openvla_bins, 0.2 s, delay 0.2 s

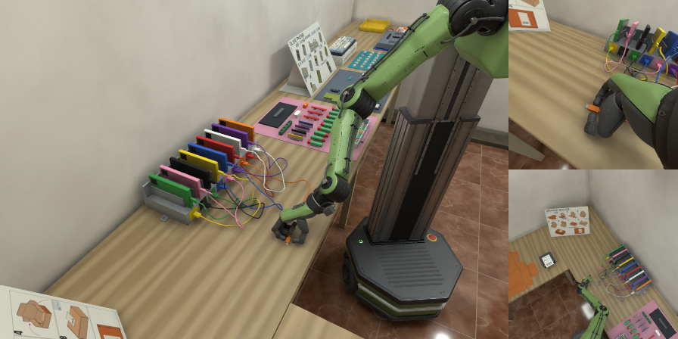R 104 220 986, -10 94 32, -95 -19 27, 8, tips 18 30 106, 18 63 108, 6 43 74, -10 41 66. Base. Camera 789, -2 -78 -63

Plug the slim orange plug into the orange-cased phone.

128 128 128 128 128 128 0 129 134 125 129 124 126 128 128 127 128 128 127 128 128 128
